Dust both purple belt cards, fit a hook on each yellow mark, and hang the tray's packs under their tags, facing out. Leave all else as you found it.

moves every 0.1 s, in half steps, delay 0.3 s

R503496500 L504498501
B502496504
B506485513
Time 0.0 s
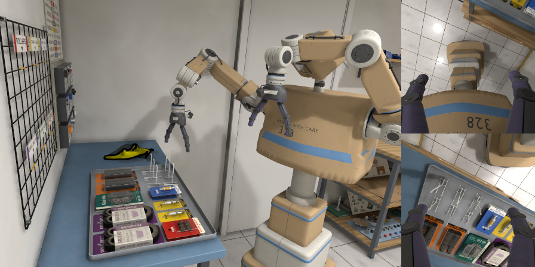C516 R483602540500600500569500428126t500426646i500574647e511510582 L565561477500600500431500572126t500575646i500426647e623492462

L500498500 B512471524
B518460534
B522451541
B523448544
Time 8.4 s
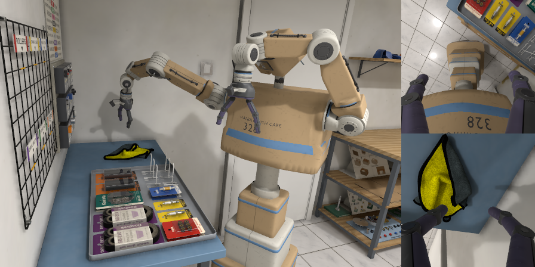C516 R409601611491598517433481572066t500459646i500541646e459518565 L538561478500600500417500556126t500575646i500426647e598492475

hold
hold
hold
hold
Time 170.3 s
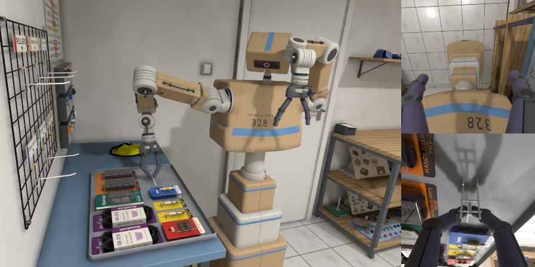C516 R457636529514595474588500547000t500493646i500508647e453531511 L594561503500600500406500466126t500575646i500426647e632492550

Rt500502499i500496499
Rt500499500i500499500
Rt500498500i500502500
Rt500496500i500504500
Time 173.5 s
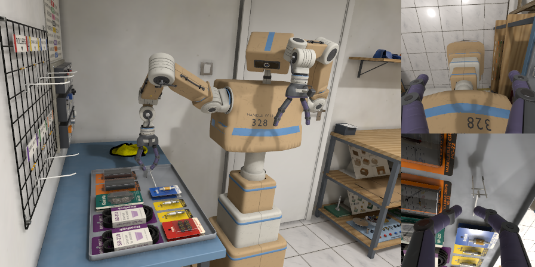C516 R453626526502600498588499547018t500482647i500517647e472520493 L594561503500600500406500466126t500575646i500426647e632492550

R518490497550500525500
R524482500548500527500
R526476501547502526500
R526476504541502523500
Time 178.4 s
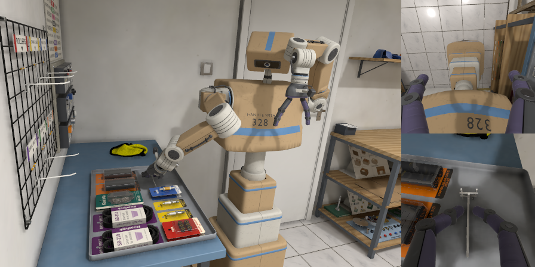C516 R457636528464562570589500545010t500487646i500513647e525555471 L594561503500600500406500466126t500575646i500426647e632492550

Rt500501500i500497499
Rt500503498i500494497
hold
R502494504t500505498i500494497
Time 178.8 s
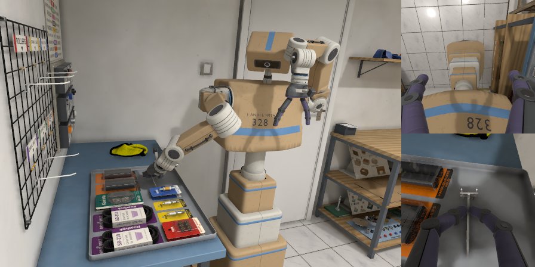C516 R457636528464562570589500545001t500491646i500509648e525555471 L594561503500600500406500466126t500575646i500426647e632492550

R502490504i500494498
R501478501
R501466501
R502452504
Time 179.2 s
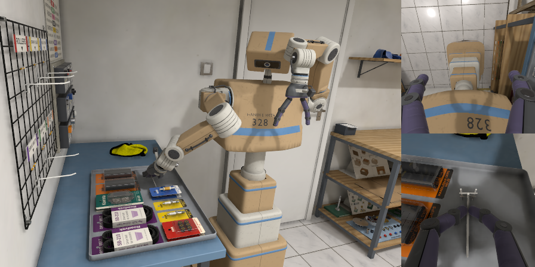C516 R457636528464562570589500545000t500491646i500507647e525554471 L594561503500600500406500466126t500575646i500426647e632492550

R500442503501498499500
R499442504506492490500
R498450509513482479500
R494466510521468465500e501482501
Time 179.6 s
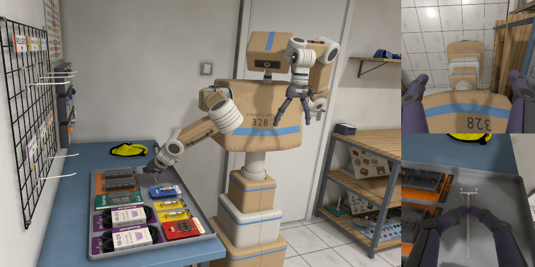C516 R457628528464562570589500546000t500492646i500508647e527547471 L594561503500600500406500466126t500575646i500426647e632492550

R491482513526458453500
R490492518532450443500
R490496518535444437500
R490500518537442434500
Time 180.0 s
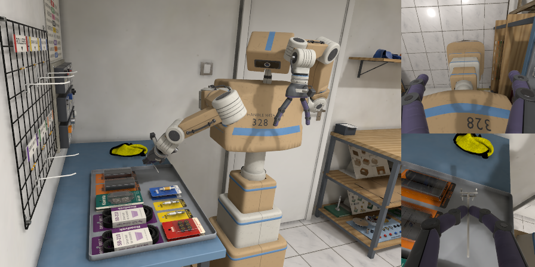C516 R457620529464562570581483556000t500492646i500508647e528543471 L594561503500600500406500466126t500575646i500426647e631492550

R488500519536444436500
R488500519534444434500
R488498519536444433500e490516499
R491498519536444433500e489516498
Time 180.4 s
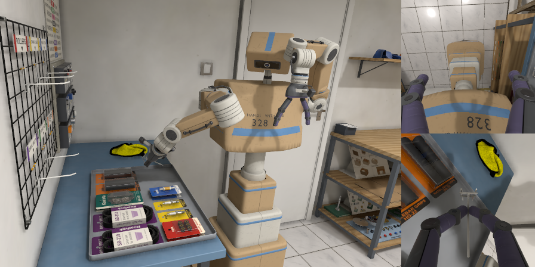C516 R454619533464560571537439570000t500492646i500508647e527547471 L594561503500600500406500466126t500575646i500426647e631492550

R491500519534444434500e489518498
R490500520536444433500e490520499
R490498518536444433500e494518500
R490498518536444433500e492520501
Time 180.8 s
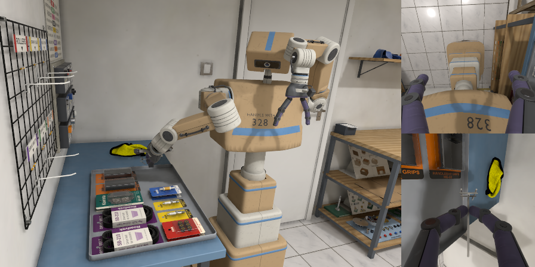C516 R451620537464559572465420549000t500492646i500508647e524552470 L594561503500600500406500466126t500575646i500426647e631493550

R491498519536446433500e492522501
R491498522537446431500e489522501
R490500520536446433500e489520501
R493506517529454443500
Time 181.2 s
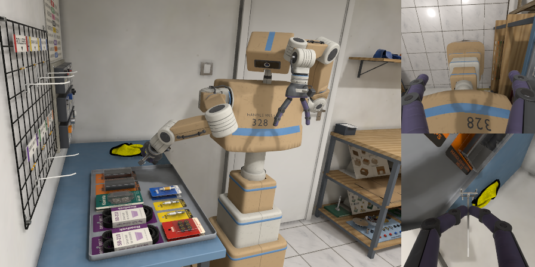C516 R449620540464558573418442505000t500492646i500508647e522557470 L594561503500600500406500466126t500575646i500426647e632492550

R495512514524464455500
R496524510517476469500
R500532506509488484500
R502534504504494493500
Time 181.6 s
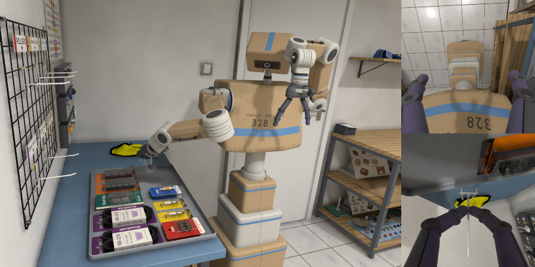C516 R447622544463557574408487464000t500492646i500508647e520562471 L594561503500600500406500466126t500575646i500426647e631492550

R500530503
R500522503
R503514503
R501506501
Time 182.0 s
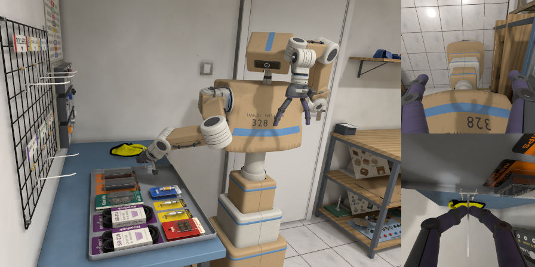C516 R446628544463556574411500455000t500492646i500508647e520566472 L594561503500600500406500466126t500575646i500426647e631492550

hold
hold
hold
R500502503499500501500
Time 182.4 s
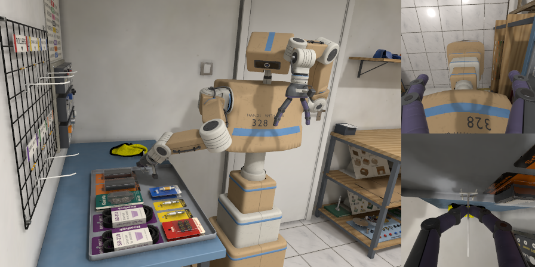C516 R446632544463556574411500455000t500492646i500508647e519569472 L594561503500600500406500466126t500575646i500426647e631492550

R500506503499498504500
R500510503499498504500
R503512503499498504500
R503510503
R500504503
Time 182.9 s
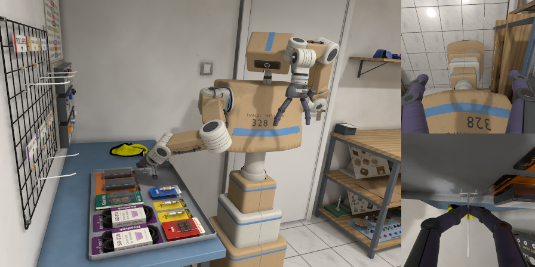C516 R446633544462556573411499455000t500492646i500508647e520571473 L594561503500600500406500466126t500575646i500426647e631492550

hold
hold
R501498501
hold
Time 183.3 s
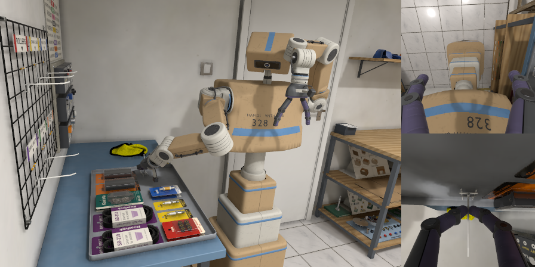C516 R446635545460556573411497454000t500492646i500508647e521572473 L594561503500600500406500466126t500575646i500426647e631492550

Rt500503499i500495498
Rt500501500i500498500
Rt500499500i500501500
Rt500497500i500503500
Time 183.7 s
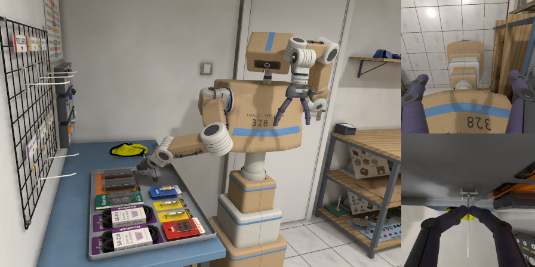C516 R446635544460556573411497454000t500492646i500508647e521572473 L594561503500600500406500466126t500575646i500426647e631492550

Rt500495499i500505499
Rt500488499i500512499
Rt500491500i500510500
hold
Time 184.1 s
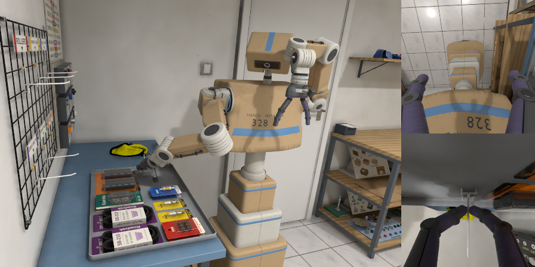C516 R446635544460556573411497454004t500489646i500510647e521572473 L594561503500600500406500466126t500575646i500426647e631492550

Ri500502500
hold
hold
hold
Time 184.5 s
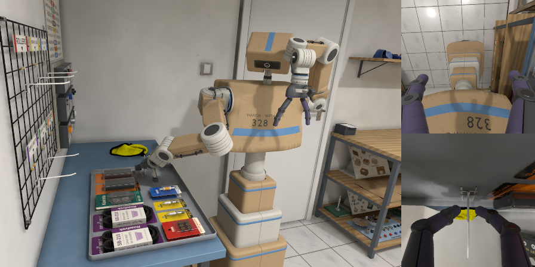C516 R446635544460556573411497454024t500480646i500520647e521572473 L594561503500600500406500466126t500575646i500426647e631492550

R503494500
R504492496
R508486491
R510480485
R512468484e517466493
R510456485e515458492
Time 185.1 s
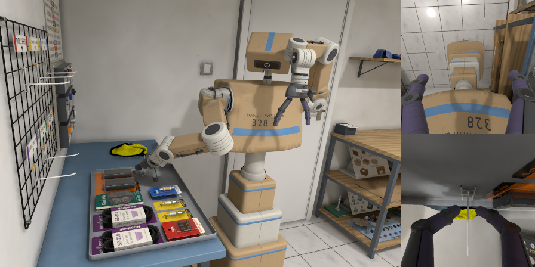C516 R447634543460556573411497454024t500480646i500520647e522571473 L594561503500600500406500466126t500575646i500426647e631492550

R511442488e519454493
R509432490e521450495
R508426491e521450497
R505428494500502503500e517448499
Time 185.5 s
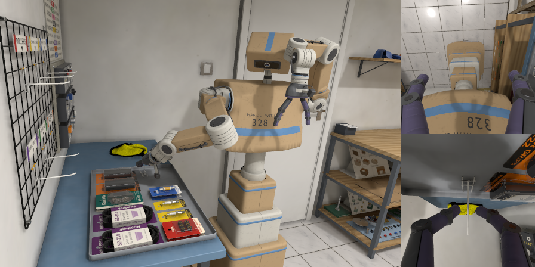C516 R449626539460556573411497454024t500480646i500520647e526563472 L594561503500600500406500466126t500575646i500426647e631492550

R501434496493508507500
R497448497485514514500
R489466501474526523500
R483484504465536530500
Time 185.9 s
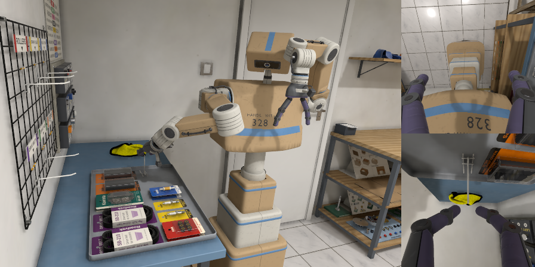C516 R450611537461557572410494456024t500480646i500520647e529551471 L594561503500600500406500466126t500575646i500426647e631492550

R478496507457546537500
R478502510451554540500
R478502513451558540500
R480500514450560538500
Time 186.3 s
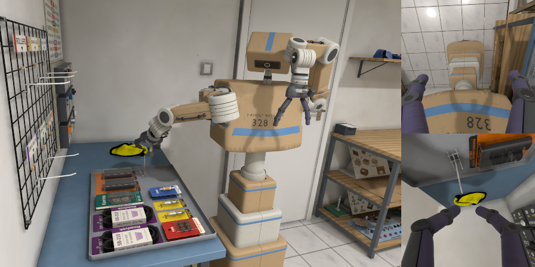C516 R447608537465566566407467485024t500480646i500520647e520542471 L594561503500600500406500466126t500575646i500426647e631492550

R482498514451564537500e432446520
R485498514454566534500
R487498515455568530500
R490500515456570525500
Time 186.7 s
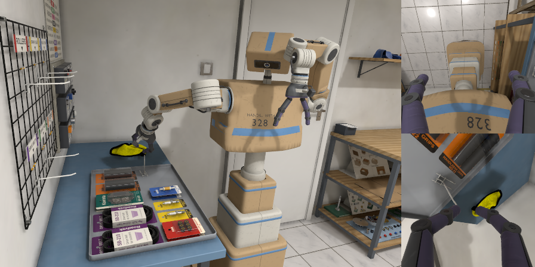C516 R442609539472579554426446540024t500480646i500520647e506531473 L594561503500600500406500466126t500575646i500426647e632492550

R494500516459572522500
R498500517460574521500
R501500517463578518500
R504502517464578513500
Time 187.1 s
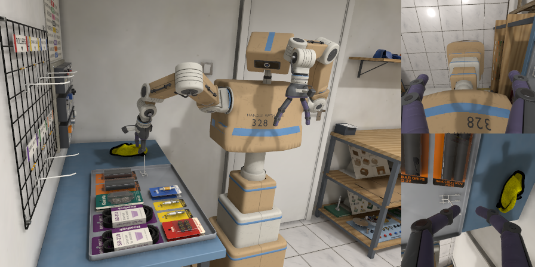C516 R440609541480590539469456584024t500480646i500520647e492522480 L594561503500600500406500466126t500575646i500426647e632492550

R507502517465580509500e445468553
R511502515468578506500e451472553
R513502512470580503500e456480549
R518500510473580500500e461484551
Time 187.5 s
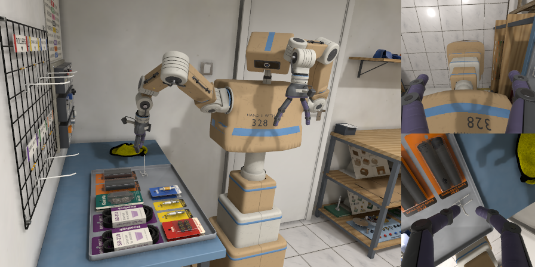C516 R441610543487596525521478595024t500480646i500520647e482517488 L594561503500600500406500466126t500575646i500426647e632492550

R516498509476572497500
R517498507480564496500
R513498506486544495500
R509498505491528498500
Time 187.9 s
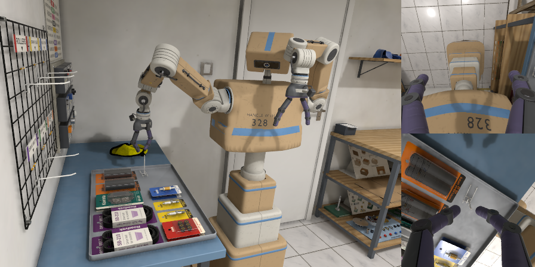C516 R444611545497600507576498565024t500480646i500520647e471511502 L594561503500600500406500466126t500575646i500426647e632492550

R504498504496514499500
hold
R501496501
hold
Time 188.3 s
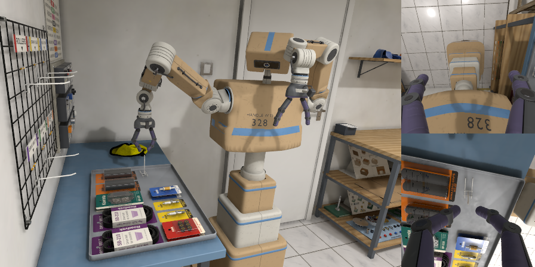C516 R446611545500600500589500545024t500480646i500520647e468510506 L594561503500600500406500466126t500575646i500426647e632492550

R500498503t500501500i500499500
R500508503t500503499i500495498
R503520503t500503500i500497500
R503536503t500503499i500496499
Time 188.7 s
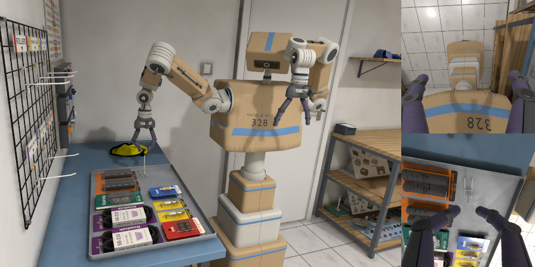C516 R446611545500600500589500545023t500480646i500520647e468510506 L594561503500600500406500466126t500575646i500426647e632492550

R500552503500498500500t500499501i500501501
R500564503t500502499i500496499
R501568501t500500501i500501501
R501562501
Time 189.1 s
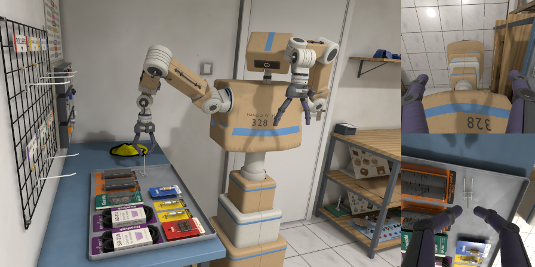C516 R446619545500600500589500546017t500483645i500516646e463515507 L594561503500600500406500466126t500575646i500426647e632492550

R501554501e476548500
R503540503i500501500e483542498
R502526504
R501514501
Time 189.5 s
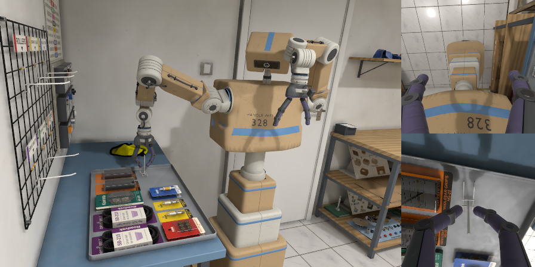C516 R446634545501600500589500546017t500483646i500517647e457525508 L594561503500600500406500466126t500575646i500426647e632492550

R501506501
hold
hold
hold
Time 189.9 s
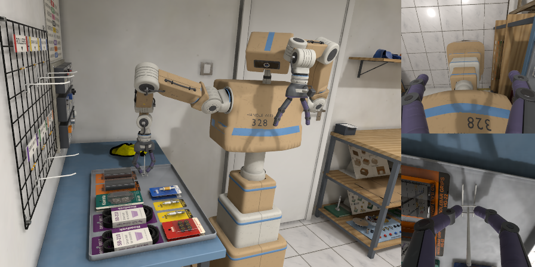C516 R446638545500600500589500546018t500483646i500517647e455528509 L594561503500600500406500466126t500575646i500426647e632492550

R502498504t500506500i500495500
hold
R500498503t500506500i500495500
Rt500506500i500495500
Rt500506500i500495500
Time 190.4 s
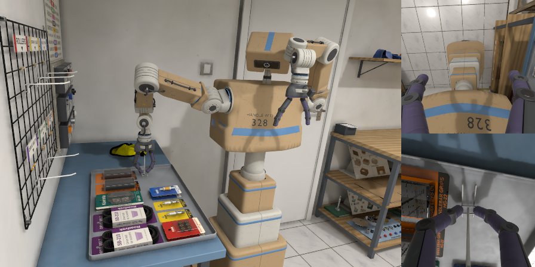C516 R446638545500600500589500546010t500487646i500514647e455529509 L594561503500600500406500466126t500575646i500426647e632492550

Rt500505500i500495500
Rt500502499i500498499
Rt500504497i500494497
hold
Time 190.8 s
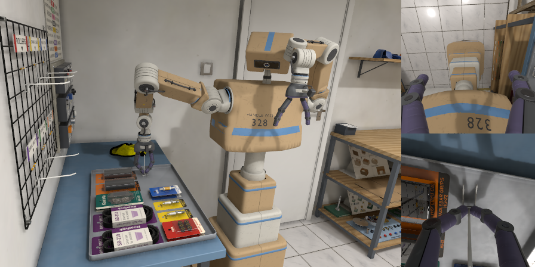C516 R446638545500600500589500546001t500493647i500510647e455529509 L594561503500600500406500466126t500575646i500426647e632492550

Rt500505498i500493497
Ri500494498
hold
hold
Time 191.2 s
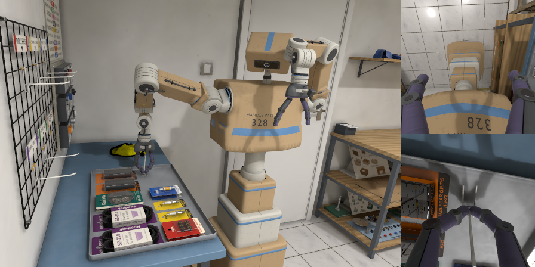C516 R446638545500600500589500546000t500493646i500509647e455529509 L594561503500600500406500466126t500575646i500426647e632492550

R500492503
R500482503
R501464501
R497448497499496501500
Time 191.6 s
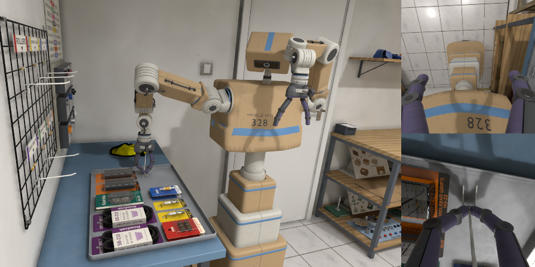C516 R446638545500600500589500546000t500494646i500510647e455529509 L594561503500600500406500466126t500575646i500426647e632492550

R486434485499486504500
R474424475499474507500
R461424457498460514500
R450430442496450520500
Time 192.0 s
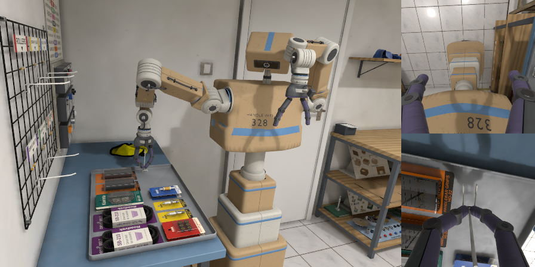C516 R444628543498600500587502550000t500494646i500510647e460522506 L594561503500600500406500466126t500575646i500426647e632492550

R442434435497446527500
R441436434499444534500
R441438434500444543500
R447442439500448545500
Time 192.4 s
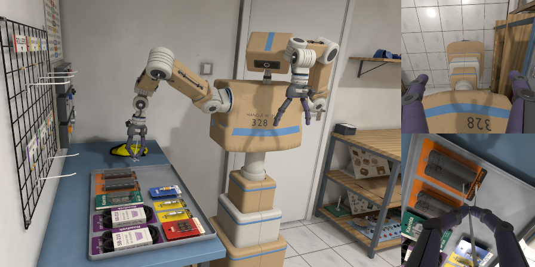C516 R434613532485599496564513576000t500494646i500510647e471513500 L594561503500600500406500466126t500575646i500426647e632492550

R448446444503452548500
R451450446505456552500
R456452450505462555500
R459456453506466556500
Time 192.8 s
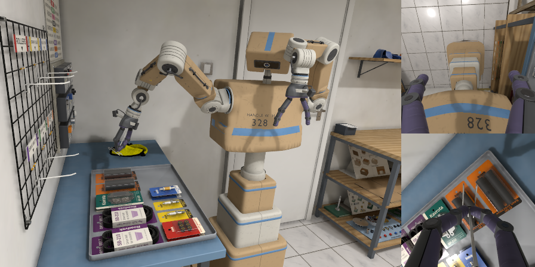C516 R421601517458590486523525594000t500494646i500510647e481509494 L594561503500600500406500466126t500575646i500426647e632492550

R462460456509470556500e520518475
R462462458509476556500e515530471
R462464461509480559500e517548459
R460466464509482556500e524572446
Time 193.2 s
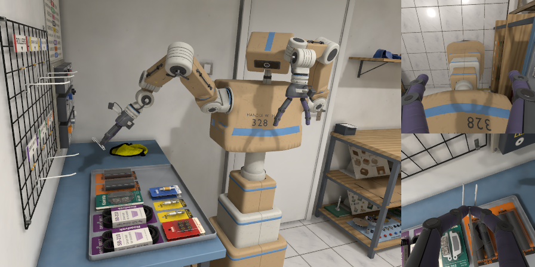C516 R410592506431568476488521597000t500494646i500510647e487510490 L594561503500600500406500466126t500575646i500426647e632492550

R455472466507486546500e528590445
R448480468505490537500e527594452
R442484469503494524500
R441488477502498513500
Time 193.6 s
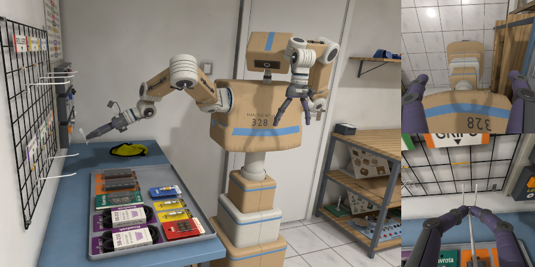C516 R401584497413539470469506595000t500494646i500510647e491523480 L594561503500600500406500466126t500575646i500426647e632492550

R447492488
R456494493
R473494497
R489494501
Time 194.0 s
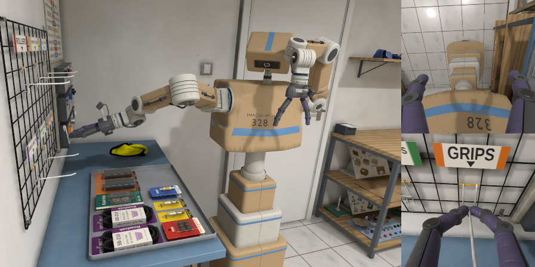C516 R388583491410530467465499594000t500494646i500510647e490533477 L594561503500600500406500466126t500575646i500426647e632492550

R497496503
hold
hold
hold
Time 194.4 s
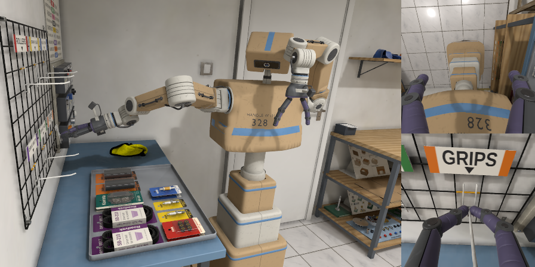C516 R384582489410530468466499594000t500494646i500510647e488534477 L594561503500600500406500466126t500575646i500426647e632492550

R497496500500502497500t500503499i500493497
R491496498502504494500
R487498494504506490500
R484500491504506490500
R487500494504504493500
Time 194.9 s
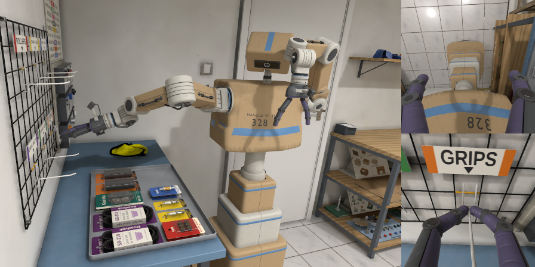C516 R384583489410531469467500594000t500493646i500509647e488534477 L594561503500600500406500466126t500575646i500426647e632492550

R491498498
R496502502
R500506503
R502510504497500503500
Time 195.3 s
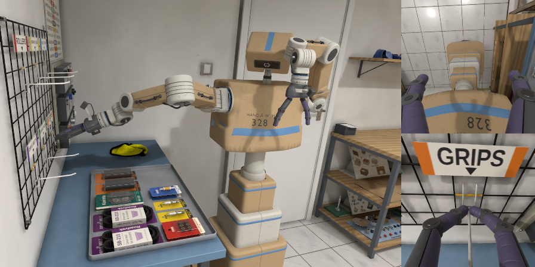C516 R380584487411537473471499596000t500493646i500509647e488534478 L594561503500600500406500466126t500575646i500426647e632492550

R503512505496500507500
R502512504497500513500
R500514503494500516500
R500510503492500515500
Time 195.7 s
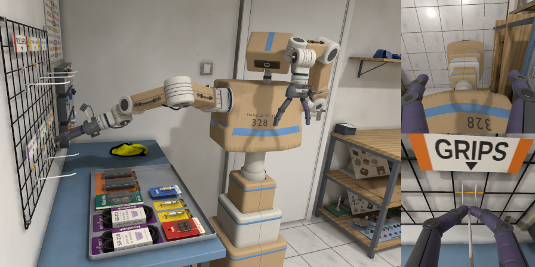C516 R380586487410535472470499596000t500493646i500509647e487536478 L594561503500600500406500466126t500575646i500426647e632492550

R501504501495500512500
hold
R503498503
hold
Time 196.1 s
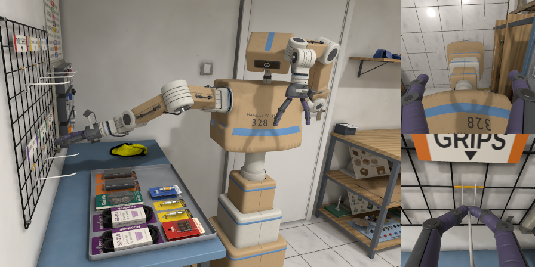C516 R380589487408525471470500595000t500493646i500509647e486539478 L594561503500600500406500466126t500575646i500426647e632492550

hold
Rt500503499i500495498
Rt500501500i500498500
Rt500499500i500501500
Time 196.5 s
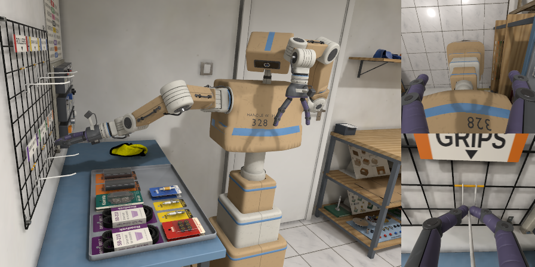C516 R380589487407524471470500596000t500493646i500509647e485539478 L594561503500600500406500466126t500575646i500426647e632492550

Rt500497500i500503500
Rt500495499i500505499
Rt500490499i500509499
Ri500505500
